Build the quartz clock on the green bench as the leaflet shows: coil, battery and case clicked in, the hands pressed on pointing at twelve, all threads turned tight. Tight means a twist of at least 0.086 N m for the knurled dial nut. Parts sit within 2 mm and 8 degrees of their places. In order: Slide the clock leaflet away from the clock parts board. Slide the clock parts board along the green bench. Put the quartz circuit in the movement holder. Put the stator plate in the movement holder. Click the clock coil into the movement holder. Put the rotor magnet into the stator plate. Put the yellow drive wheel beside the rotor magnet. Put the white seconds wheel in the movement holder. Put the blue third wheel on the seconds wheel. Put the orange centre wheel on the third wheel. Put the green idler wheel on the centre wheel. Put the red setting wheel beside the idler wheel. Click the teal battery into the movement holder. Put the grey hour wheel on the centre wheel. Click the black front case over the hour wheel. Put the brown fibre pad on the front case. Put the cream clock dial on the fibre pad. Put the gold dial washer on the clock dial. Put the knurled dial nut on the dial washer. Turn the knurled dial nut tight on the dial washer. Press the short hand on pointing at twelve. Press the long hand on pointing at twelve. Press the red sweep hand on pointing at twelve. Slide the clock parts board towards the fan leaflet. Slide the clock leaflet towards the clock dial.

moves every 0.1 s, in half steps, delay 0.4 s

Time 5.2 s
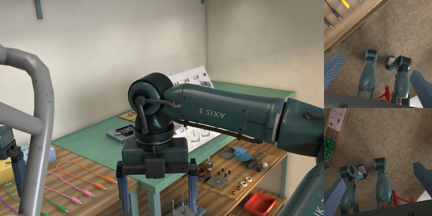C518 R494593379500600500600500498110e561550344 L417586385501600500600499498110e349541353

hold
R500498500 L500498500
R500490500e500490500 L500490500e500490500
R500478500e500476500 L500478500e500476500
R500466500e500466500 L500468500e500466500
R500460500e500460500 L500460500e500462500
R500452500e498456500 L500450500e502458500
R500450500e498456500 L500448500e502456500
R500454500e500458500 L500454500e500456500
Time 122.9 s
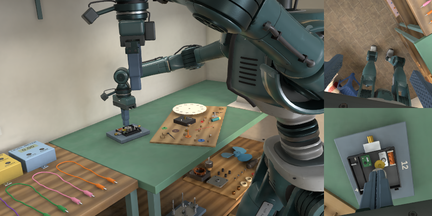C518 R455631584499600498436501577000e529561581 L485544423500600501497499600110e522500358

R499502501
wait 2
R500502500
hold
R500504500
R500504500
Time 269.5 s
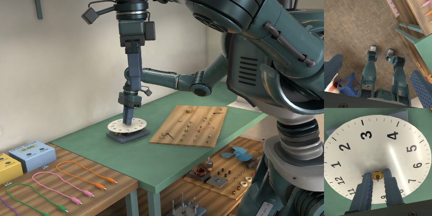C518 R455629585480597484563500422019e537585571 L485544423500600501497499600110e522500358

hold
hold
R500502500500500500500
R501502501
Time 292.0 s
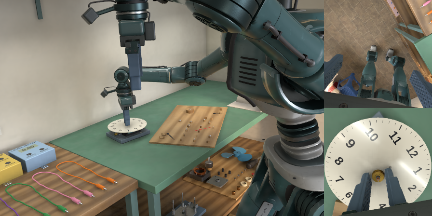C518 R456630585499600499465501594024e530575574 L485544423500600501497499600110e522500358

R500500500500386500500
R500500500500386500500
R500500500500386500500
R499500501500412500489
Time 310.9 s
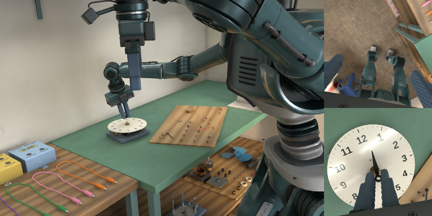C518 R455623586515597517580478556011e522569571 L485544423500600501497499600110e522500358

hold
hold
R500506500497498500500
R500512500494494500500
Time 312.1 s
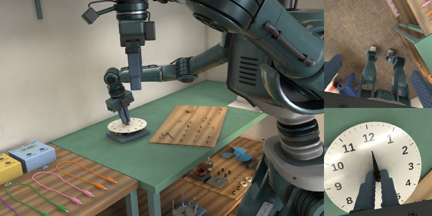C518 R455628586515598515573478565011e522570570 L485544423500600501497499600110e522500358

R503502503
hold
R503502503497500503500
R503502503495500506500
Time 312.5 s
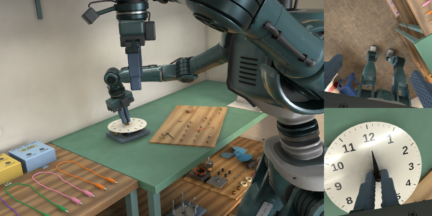C518 R455628586515598515573478565011e522571570 L485544423500600501497499600110e522500358

R501502501492500512500
R501502501489500515500
R500502500484500518500
R500502500481500521500e538498527
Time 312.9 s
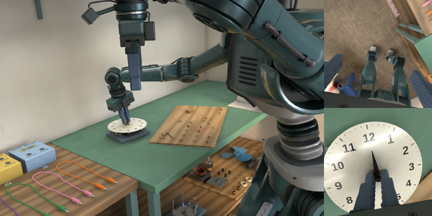C518 R455628586513598514573481565011e523571571 L485544423500600501497499600110e522500358

R500502500488500513500
hold
hold
hold
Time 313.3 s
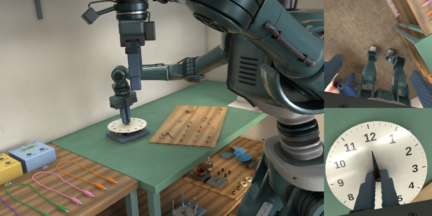C518 R455628586501600504575497566011e528572575 L485544423500600501497499600110e522500358

R500502500
R500504500
R500506500
R500508500
R500512500
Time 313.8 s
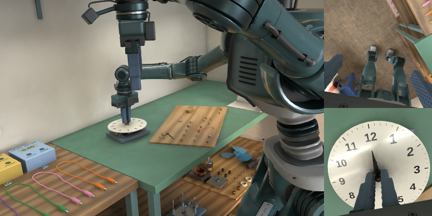C518 R455628586497600500575502566011e532571577 L485544423500600501497499600110e522500358

R500514500
R501516501
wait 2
R501512501
R501508501
R501506501
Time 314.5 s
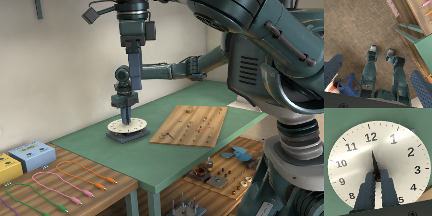C518 R455629586497600500575502566011e531571577 L486544423500600501497499600110e522500358

R501504501500502500500
hold
hold
hold
R501502501
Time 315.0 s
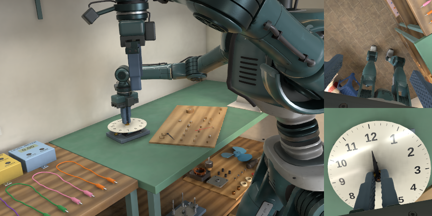C518 R455629586497600500575502566011e532571577 L485544423500600501497499600110e522500358

hold
R501500501
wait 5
R500500500500500500510
R500502500500500500506
R500500500
hold
hold
hold
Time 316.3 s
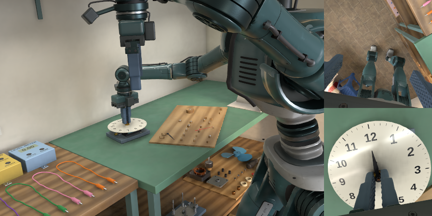C518 R455629586497600500575503566014e532571577 L485544423500600501497499600110e522500358

R500484500
R503468500500504500503
R513464498500526500500
R525472496499550499500
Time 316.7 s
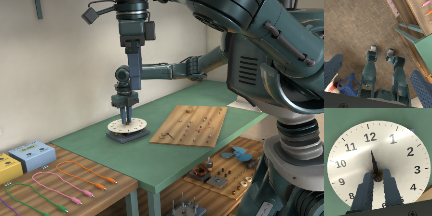C518 R455629586497600500575503566017e532571577 L485544423500600501497499600110e522500358

R542476495497560497500
R556478492497562497500
R575486490497562497500
R587496488497560497500
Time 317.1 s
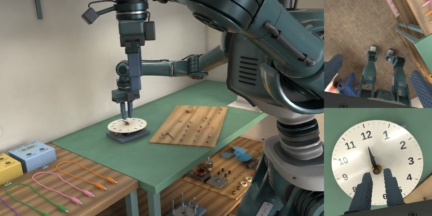C518 R457623585497600500583503555020e533570579 L485544423500600501497499600110e522500358

R590498487499538499500e584446544
R590498487e576392550
R590510487e553342543
R589528486e518320522 Le500500500
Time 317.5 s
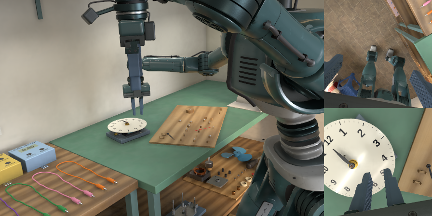C518 R471619584498600499599502511020e545569585 L485544423500600501497499600110e522500358

R573542488499500499500e493370502
R547554496
R523560499
R507548498
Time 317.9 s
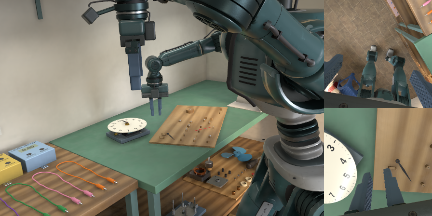C518 R488620581499600500600501500020e561547595 L485544423500600501497499600110e522500358

R501530499
hold
hold
hold
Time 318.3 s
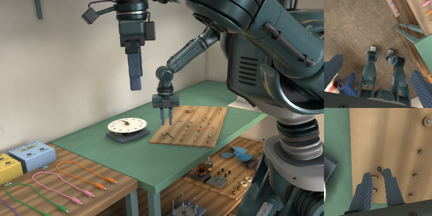C518 R499632579500600499600500500020e560534595 L485544423500600501497499600110e522500358

hold
R500512500500502500500
R500524497500506500500
R501526496500508500500
R500520497500506500500
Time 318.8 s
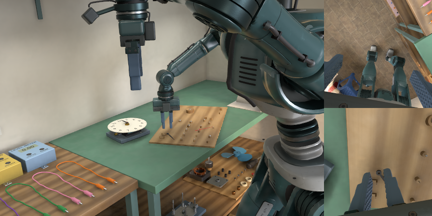C518 R499634579500600499600500500020e561539595 L485544423500600501497499600110e522500358

R500516497
R499512499
R500508500
hold
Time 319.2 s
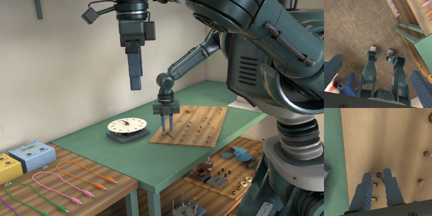C518 R500638579500600499600500496020e562544595 L485544423500600501497499600110e522500358

hold
R500502500500500500480
hold
hold
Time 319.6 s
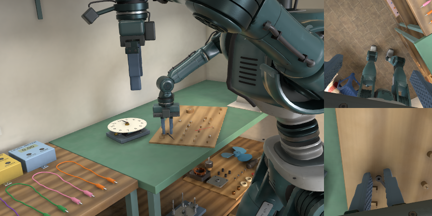C518 R499641579500600499600500495020e562547595 L485544423500600501497499600110e522500358

hold
hold
hold
hold
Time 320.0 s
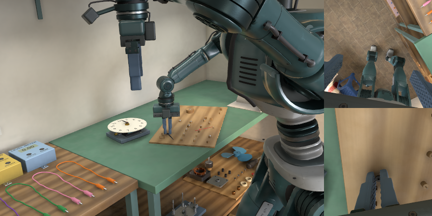C518 R500641578500600499600500495009e562547595 L485544423500600501497499600110e522500358

R500490500
R500474500
R499454501
R497440500
R489426501
R476420503499496499500
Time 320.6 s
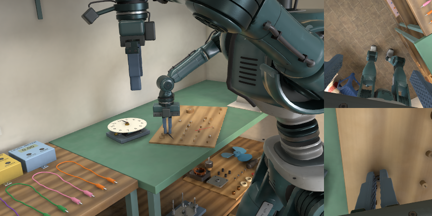C518 R500640578500600499600500495009e562546595 L485544423500600501497499600110e522500358

R452438505500472500500
R435460509503446500500
R426478513504432501500
R416490515506424503500e453654462
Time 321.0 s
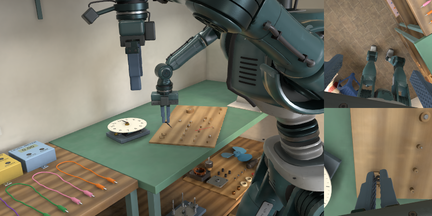C518 R498627579499600499600501495009e560532595 L485544423500600501497499600110e522500358

R408498508506418503500e427608455
R411504505507412501500e420560460
R421506506507408501500
R437510507510408501500
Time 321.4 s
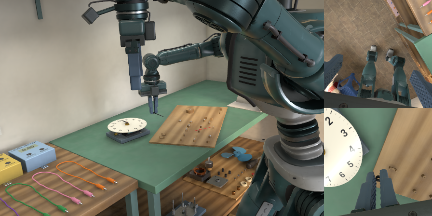C518 R483616581498600500593502536009e560552594 L485544423500600501497499600110e522500358

R448512507510408501500
R461516505508408500500
R470518503508408500500
R482516502510408498500
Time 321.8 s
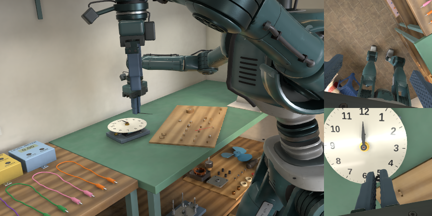C518 R466617583496600502551500586009e544567585 L485544423500600501497499600110e522500358

R490514502511408497500
R494512500511408497500
R496510502511410497500
R499508501511410497500
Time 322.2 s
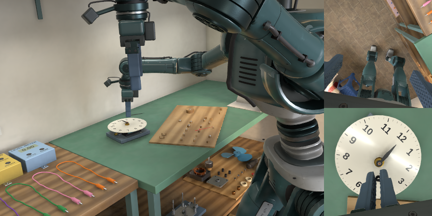C518 R458620584493600505494495600009e537568582 L485544423500600501497499600110e522500358

R499506501513410495500
R499504501514410494500
R497502500512410492500
R497502500514410491500
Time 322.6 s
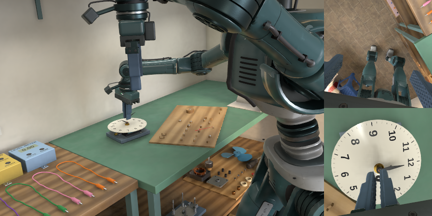C518 R456623584490599508426487566009e537567583 L485544423500600501497499600110e522500358

R500502500514418494500
R501504501508452497500
R501508501501484499500
R500510500
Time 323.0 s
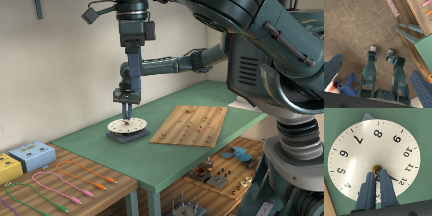C518 R456624584488599511401488503009e538565584 L485544423500600501497499600110e522500358

hold
R500504500
hold
R500500500
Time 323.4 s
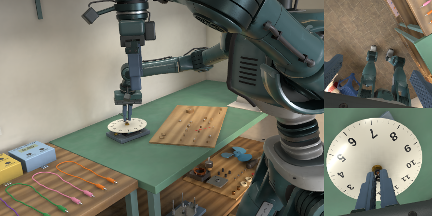C518 R456625584487598512405490472009e538564584 L485544423500600501497499600110e522500358

hold
R500500500500498500500
R500504500501494499500
R500506500500492497500
R499506499499494499500
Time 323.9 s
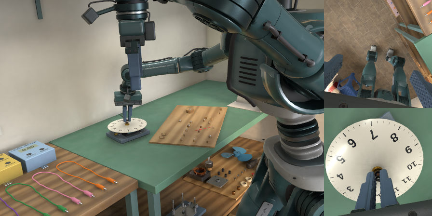C518 R456626584487598511404490472009e538565584 L485544423500600501497499600110e522500358

R500506497
R501506499
hold
hold
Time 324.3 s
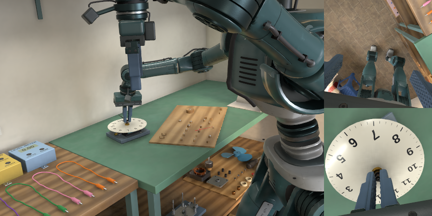C518 R456626584487599511405491469009e538565584 L485544423500600501497499600110e522500358

R500504500
hold
R499504501
hold
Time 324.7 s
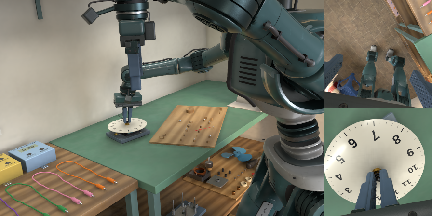C518 R456627584487599511406491468009e538565584 L485544423500600501497499600110e522500358

R499504501
R499504501497500497500
R499504501494500495500
R499504501491500492500
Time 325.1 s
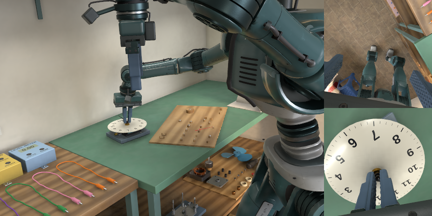C518 R456627584487599511406491468009e538565584 L486544423500600501497499600110e522500358

R500504500487500488500
R500504500482500484500
R500504500482500484500
R500504500490500491500
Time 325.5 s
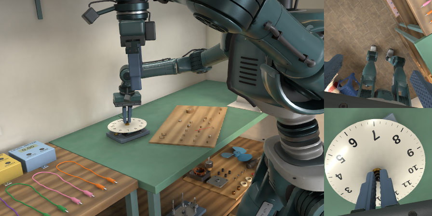C518 R456627584490599508406493468009e537565583 L486544423500600501497499600110e522500358

hold
R500504500
hold
hold
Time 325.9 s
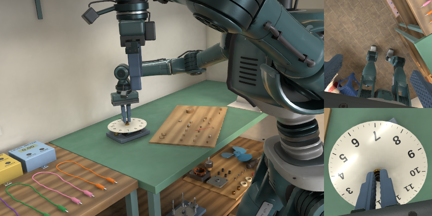C518 R456627584500600496405499468009e531566580 L485544423500600501497499600110e522500358

R500502500
R500500500501500501500
R500498500509500508500
R500498500516500515500
R500498500521500519500
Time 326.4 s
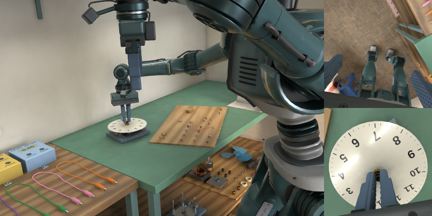C518 R456627584501600495405499468009e530566579 L485544423500600501497499600110e522500358

R500500500519500518500
hold
hold
R499500501500500500500
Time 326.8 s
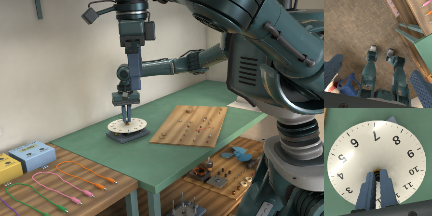C518 R456627584495600502405496468009e534566581 L485544423500600501497499600110e522500358

R500500500
R501502499503500500500
R500504500
R500504500
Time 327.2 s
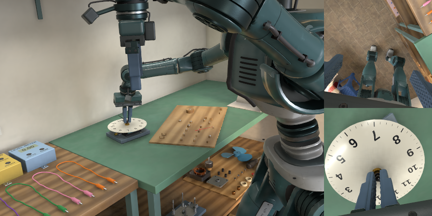C518 R456627584487599510406491467009e538565584 L485544423500600501497499600110e522500358

R500504500
hold
R500502500
R499500501
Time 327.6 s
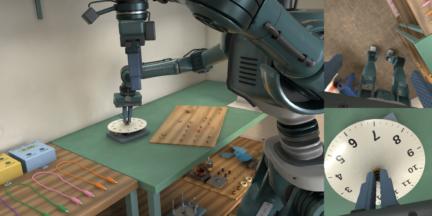C518 R456627584487598512406492467009e538565584 L485544423500600501497499600110e522500358

hold
R499502501
R499502501497500497500
R499502501493500496500
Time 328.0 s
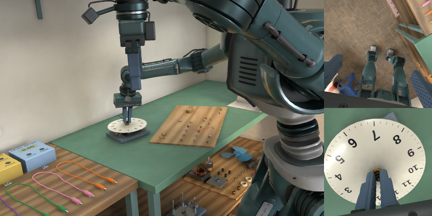C518 R456627584487599512406492467009e538565584 L485544423500600501497499600110e522500358

R499500499490500493500
R499500499488500489500
R500500500484500485500
R500500500481500485500
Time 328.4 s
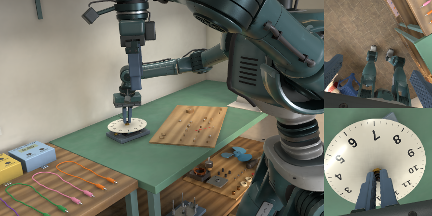C518 R456627584489599510406493467009e537566583 L486544423500600501497499600110e522500358

R500500500487500491500
hold
hold
R500502500
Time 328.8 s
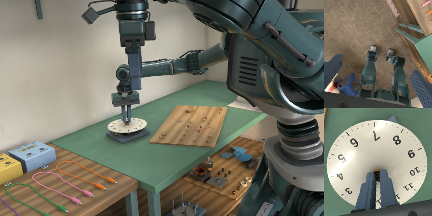C518 R456627584498600499405498468009e533566581 L485544423500600501497499600110e522500358

R500504500
R500506500
R500508500
R500510500
R500512500
R500514500
R499516499
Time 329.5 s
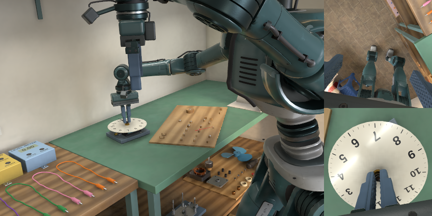C518 R456627584500600495405499468009e530566579 L486544423500600501497499600110e522500358

hold
hold
R500512500
R500508500
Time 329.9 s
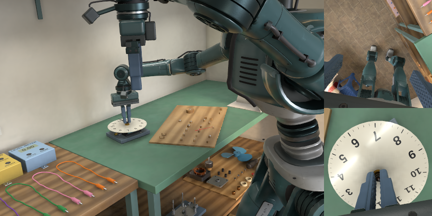C518 R456628584500600495405499468009e530566579 L486544423500600501497499600110e522500358

R499506499
R499504499
hold
hold
